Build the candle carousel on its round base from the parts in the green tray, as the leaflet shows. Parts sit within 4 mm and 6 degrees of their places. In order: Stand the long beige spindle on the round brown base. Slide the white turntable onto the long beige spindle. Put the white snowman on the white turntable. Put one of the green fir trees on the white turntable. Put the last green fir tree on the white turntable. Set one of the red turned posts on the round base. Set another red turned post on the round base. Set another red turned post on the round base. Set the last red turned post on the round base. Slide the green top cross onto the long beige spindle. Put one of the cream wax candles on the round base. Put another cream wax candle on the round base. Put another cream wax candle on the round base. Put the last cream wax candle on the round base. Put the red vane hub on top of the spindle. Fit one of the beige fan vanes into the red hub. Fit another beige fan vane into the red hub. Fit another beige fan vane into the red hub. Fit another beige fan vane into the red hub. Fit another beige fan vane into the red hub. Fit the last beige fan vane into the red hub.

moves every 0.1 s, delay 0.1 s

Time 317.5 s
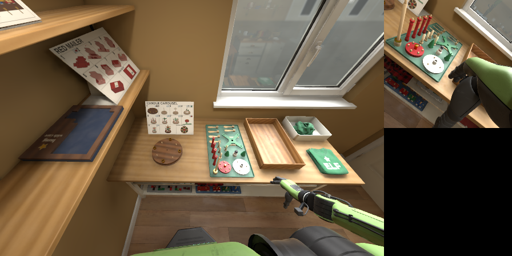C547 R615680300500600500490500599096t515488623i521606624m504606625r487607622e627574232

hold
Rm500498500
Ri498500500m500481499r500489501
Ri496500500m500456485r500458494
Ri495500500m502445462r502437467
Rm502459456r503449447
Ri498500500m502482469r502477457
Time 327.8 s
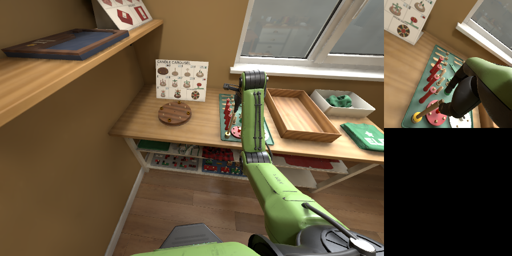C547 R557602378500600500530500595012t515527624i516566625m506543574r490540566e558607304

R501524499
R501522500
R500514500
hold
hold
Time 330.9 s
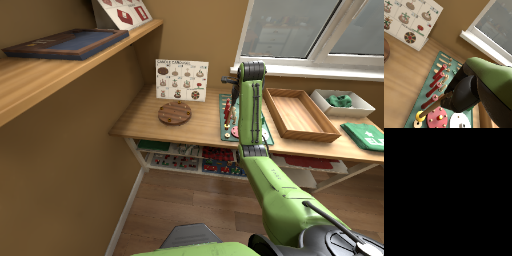C547 R552595382500600500521500598001t515536625i516559626m507545564r490542557e554600309

R500500500501500500500
hold
hold
B501500501
B507500509
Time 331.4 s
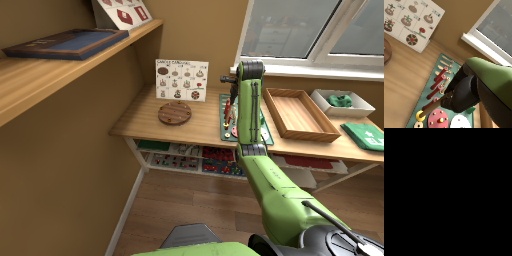C547 R551595382500600501521499598001t515536625i516559626m507545564r490542557e554601309

B519500523
R498501503 B534501539
B546502551
R497502505 B554503561
B558503566
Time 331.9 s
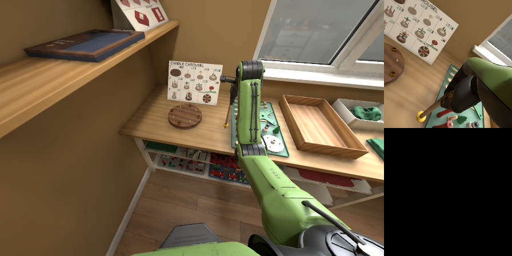C547 R551595382500600501521499598001t515536625i516559626m507545564r490542557e551600313

B559503568
B556503565
B548502558
B537502545
R501498496 B524501530
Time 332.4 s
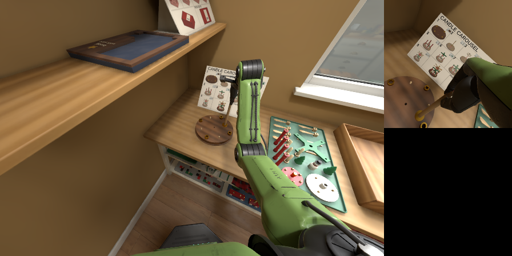C548 R551595382500600500521500598001t515536625i516559626m507545564r490542557e552600310

B511500512
R502498496
hold
hold
hold
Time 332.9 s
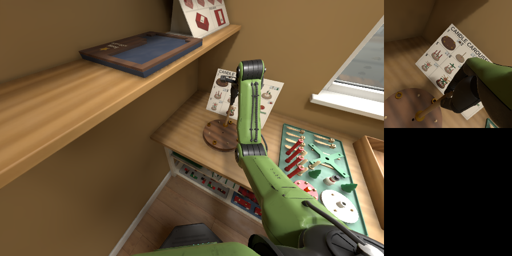C547 R551595382500600501521499598001t515536625i516559626m507545564r490542557e553601310

hold
hold
hold
hold
Rt502508497r500501500
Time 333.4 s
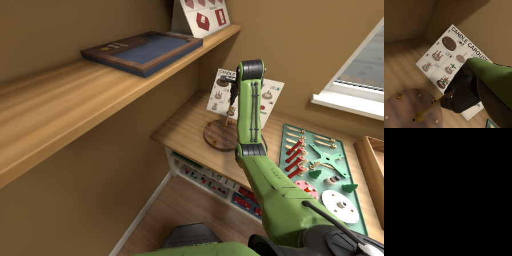C547 R551595382500600501521499598001t515536625i516559626m507545564r490542557e554600309

hold
R499505499501500500500
R498514497502500500500
R498520496502500500500
R499521496502500500500
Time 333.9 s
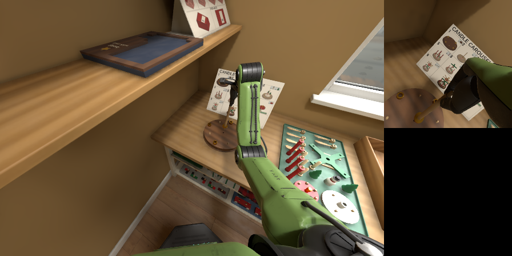C547 R551599382500600503521497598001t516536624i516559626m507545564r490543557e554605306

R499515497
R500508498
hold
hold
hold
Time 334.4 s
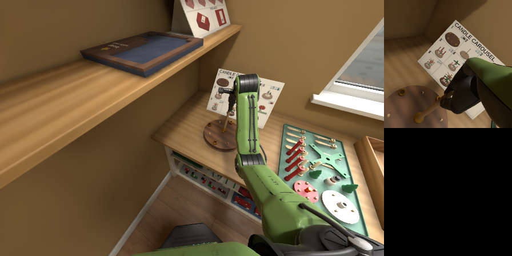C547 R551604381500600504521496598001t516536624i516559626m507545564r490543557e554608303

hold
R500501501501501501500t500508498
R500504501
R500506500
hold
R500503500
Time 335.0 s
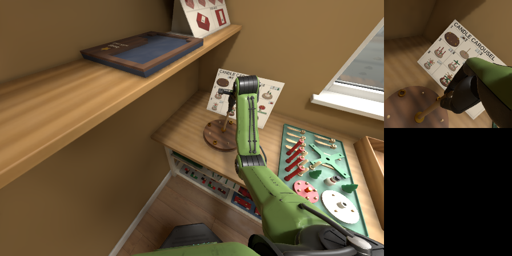C547 R551605381500600505522495597001t515536624i516559626m507545564r490543557e554609303

hold
R501503500
R501502500
R500497500
R500492500
R500492500
hold
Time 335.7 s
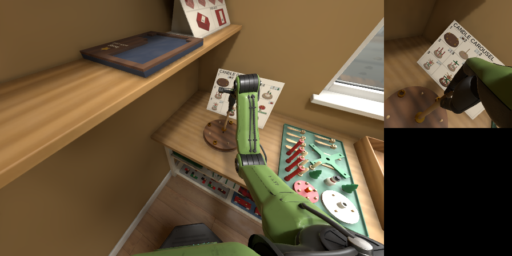C547 R551603381500600505522495597001t515536625i516559626m507545564r490543557e554608304

hold
hold
R500502500501499500500
R499504499501499499500
R499504499501499499500
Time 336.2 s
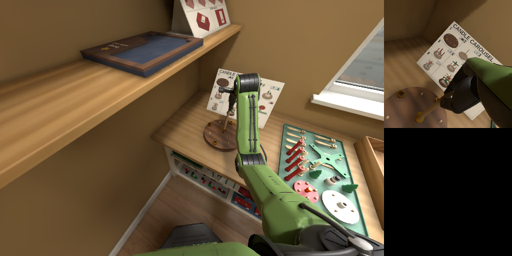C547 R551604381500600506521494598001t515536625i516559626m507545564r490543557e555608303

hold
R500500500
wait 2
R500500500
R500501500500499499500
R500504500
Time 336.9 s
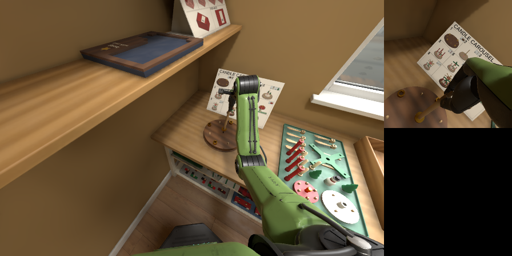C547 R551604381501600506521494598001t515536625i516559626m507545564r490543557e555609303

R500506499
R499505499
hold
hold
hold
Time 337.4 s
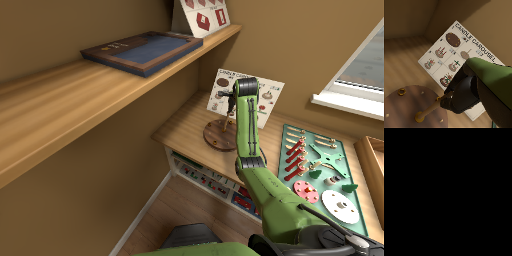C547 R551606380501600506520494598001t515536625i516559626m507545564r490543557e555610301

R500504500
R500508500
R500511500
R500510501
R500507500
R499502500
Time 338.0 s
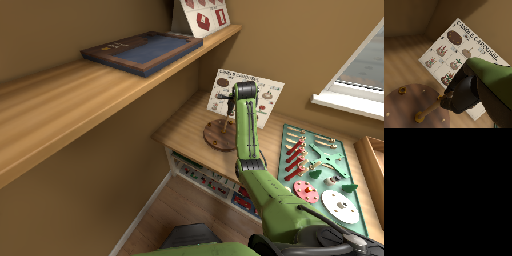C547 R551610381501600506520494598001t515536625i516559626m507545564r490543557e555612299

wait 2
R500500500t500506499i501493498
Rt500502499i500498499
Rt500499500i500501500
Rt500498500i500502500
Rt500497500i499503500
Rt500496500i499504500
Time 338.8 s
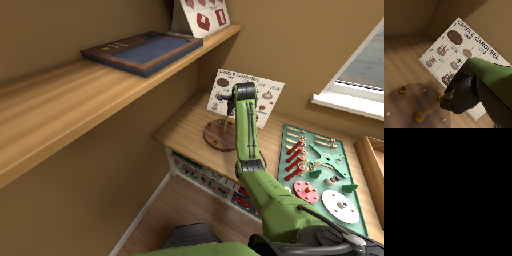C547 R551611381501600506520494598004t515534625i516561626m507545564r490543557e555612299

Rt500493500i499506500m500501503r500499504
Rt500495500i500504500m500499507r500499505
Rr500499505
Rm500500503r500499505
Rm500500502r500499504
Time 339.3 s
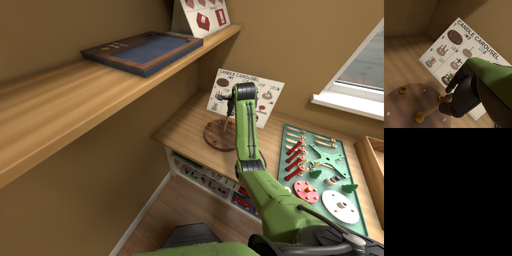C547 R551611381501600506520494598013t515528625i515567626m507544570r490541562e555612299

Rm500500502
R500499500
R500493500m499500502
R500486500
R503478502502504502500m500500502
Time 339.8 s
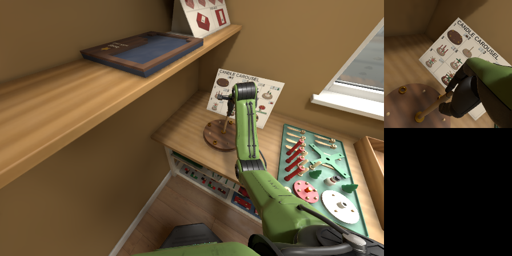C547 R551609381501600506520494598013t515527625i515567626m506544573r490541566e555611301

R508474505504509505500
R516481510505513507500m500500501
R522494514506515507500
R525505516506516507500
R526511517505516508500
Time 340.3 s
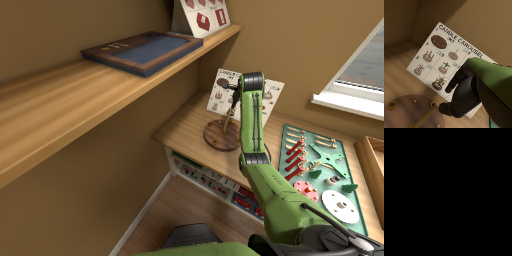C547 R558601386493599515540489591013t515527625i515567626m506544574r490541566e560607303

R526514517504516508500
R527514517504515508500
R529515518504515508500
R530515519504516508500t500497500i500502500
R530516520503516509500t500495500i500504500
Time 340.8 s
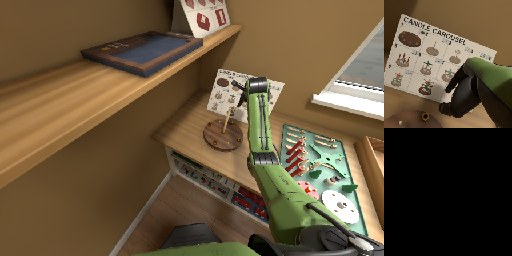C547 R571608396484596525565491575013t515527625i515567626m506544574r490541566e567604303

R529516519502515509500
R527514517502513507500
R522511513502510506500
R513506507501506503500
R505502502500502501500
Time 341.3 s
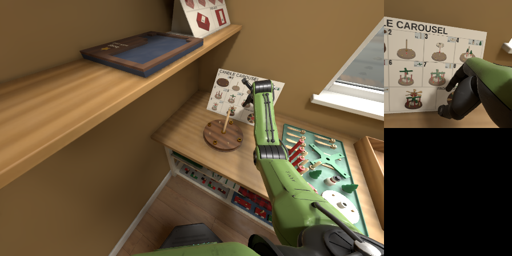C547 R584615405477592532581500558020t515522625i515571626m506544574r490541566e570599306

hold
hold
hold
hold
B497500497
B490500487
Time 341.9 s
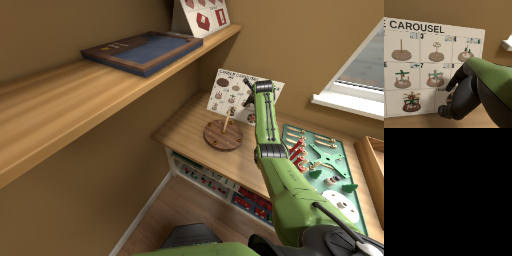C547 R585615405478592532582500558020t515522625i515571626m506544574r490541566e570599306

B479501471
R502498497 B467501455
B457502443
R501498497 B450503434
R500498498 B445504426
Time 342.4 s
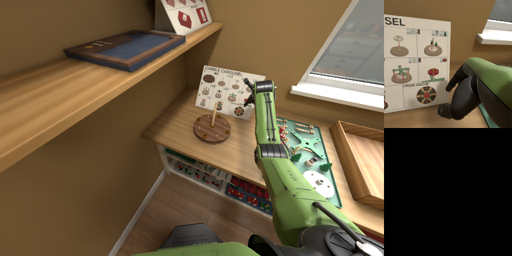C547 R585616405478592532582500558020t515522625i515571626m506544574r490541566e573599301

B443504425
B443504425
B445504429
B449504435
B457503445
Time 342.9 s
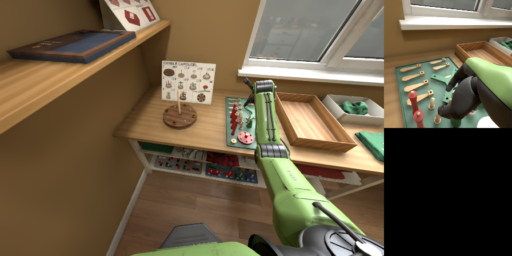C547 R585615405478592532582500558020t515522625i515571626m506544574r490541566e572599302

R499501501500500500500 B466502457
B477501472
R498502502 B488501487
R497501503
hold
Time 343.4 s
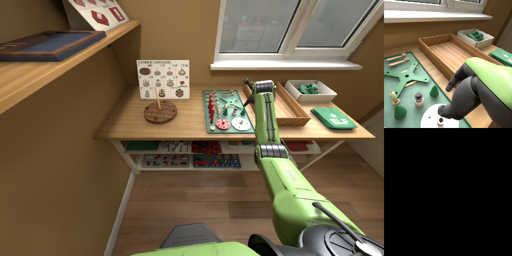C547 R585615405477592532582500558020t515522625i515571626m506544574r490541566e570599307

hold
hold
hold
hold
hold
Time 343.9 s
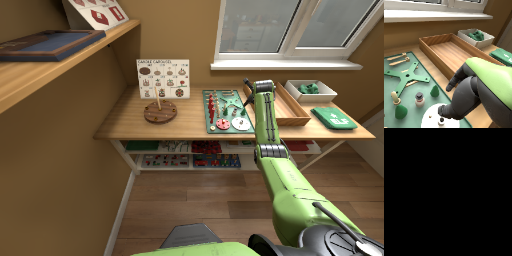C547 R585615405477592532582500558020t515522625i515571626m506544574r490541566e570599306

R501511500 B500500500
R502524499
R503537499
R503543499
R502545499500499500500
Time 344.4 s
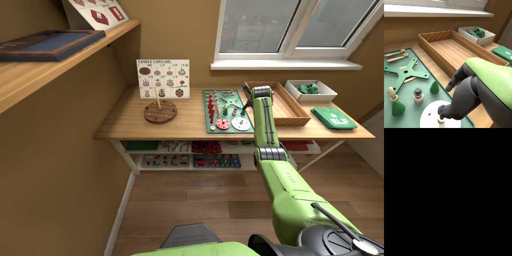C547 R586626405478592532582500558020t515522625i515571626m506544574r490541566e570603303

R501543500
R501536500500499500500
R500526500500499500500
R500514499
hold
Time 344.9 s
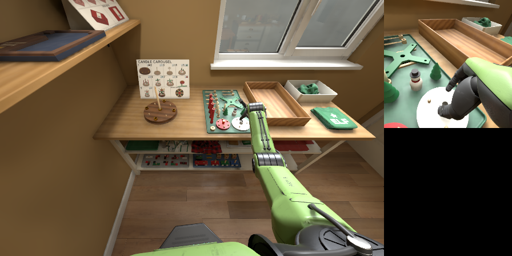C547 R586645405476592531580500560020t515522625i515571626m506544574r490541566e568606301

hold
hold
hold
R501507500
R502514499
R501518499500499500500
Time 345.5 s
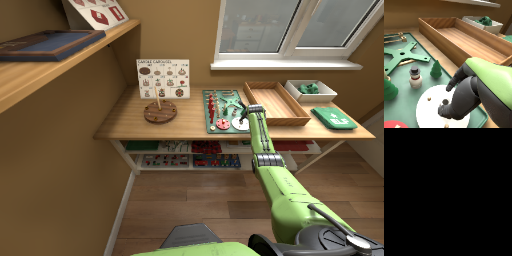C547 R587647405477592531580500560020t515522625i515571626m506544574r490541566e569606301

R501516500
R500510500
R500503500
hold
Rt500507500i499494500
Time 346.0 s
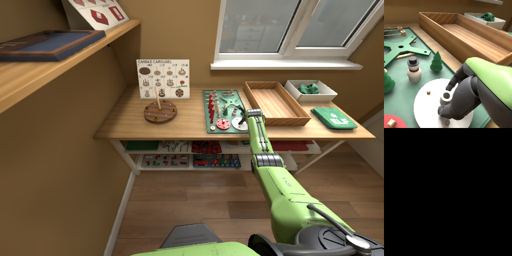C547 R587653405476592531580500560020t515522625i515571626m506544574r490541566e568607301

Ri500493500
Rt500507500i500493500
Rt500506499i501492499
Rt500500499i501492499
Rt500504499i500495499
Rt501509498i501492498m500500497r500500498
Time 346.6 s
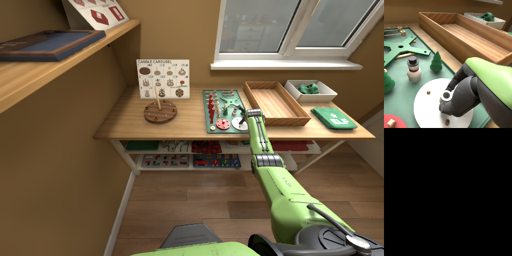C547 R587653405476592531580500560010t515527625i516562626m506544574r490541566e568607301

Rt501513497i501492497r500500497
Ri501491497m500500497
Rm500500497r500500497
Rm500500497r500500497
Rm500500497
Rm500500497r500501497
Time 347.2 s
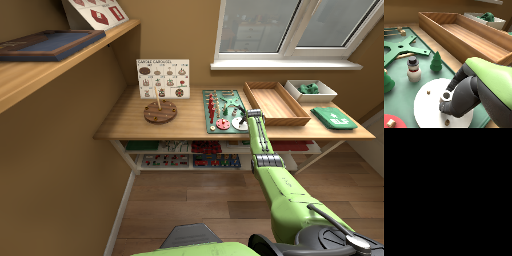C547 R587653405476592531580500560009t515529624i515562626m506544569r490541561e568607301

R500498500
R500492500m500500497r500501497
R501484499500501500500
R505474494501503500500t501510498m500500497r500501498
R511467488500506500500
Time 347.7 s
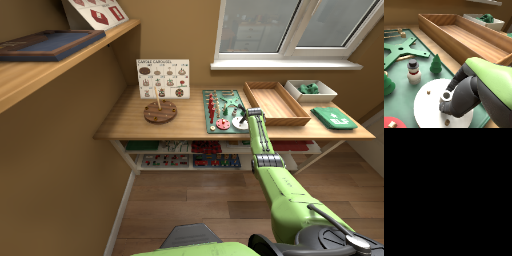C547 R587648404477592531581500559009t515529624i515562626m506544565r490542557e570607300

R520463480500510500500
R527464474500513500500m500501498r500501499
R529464471500515500500
R529464471499515500500
R529464471499516500500
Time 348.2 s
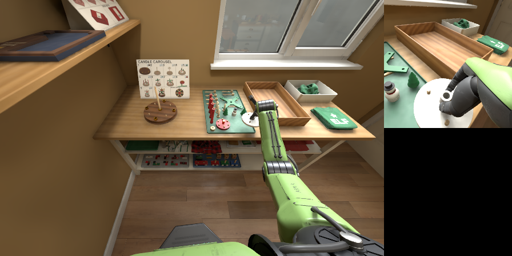C547 R600629393484592536591500541009t515529625i515562626m506545562r490543555e580608293

R530464472500517500500
R530464471500518500500
R530464471499518500500
R530463471499518500500
R530463471499518500500
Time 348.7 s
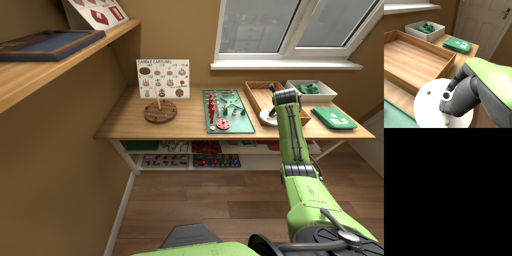C547 R616611378495592539599500512009t515529625i515562626m506545562r490543555e592602290

R530464471500517500500
R529466472500516500500
R524471477499513500500
R518478482499510500500
R510488490
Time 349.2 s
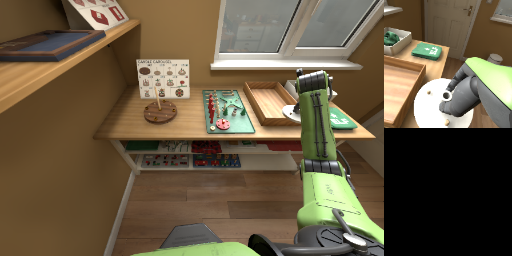C547 R630594365506592539599500484009t515529625i515562626m506545562r490543555e600592290

R503496496500502500500
R500500499
hold
hold
B501500505
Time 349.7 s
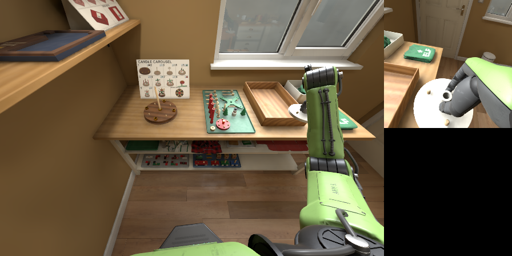C547 R632592363507592538598500481009t515529625i515562626m506545562r490543555e601592289

B502500515
B503500527
R498500501 B505500537
R498499501 B507500546
B508500555
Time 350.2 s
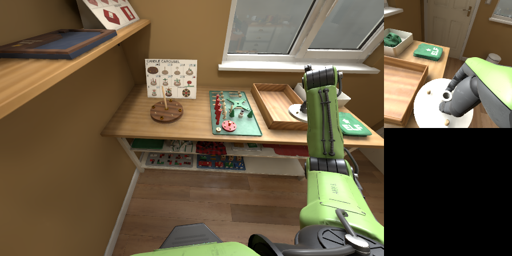C547 R632592363507592538598500481009t515529625i515562626m506545562r490543555e600592292

R499500501 B508500563
B509501570
B510501575
R498499500 B511501579
B512501581
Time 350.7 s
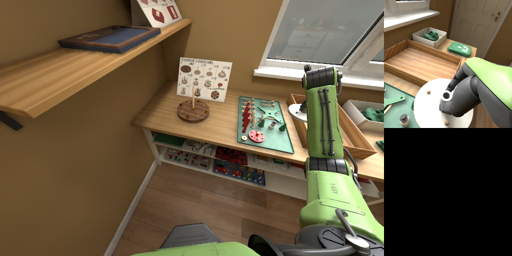C547 R631592363507592539598501481009t515529625i515562626m506545562r490543555e599592293

B512501582
B511501582
B511501580
B511501577
B510501572
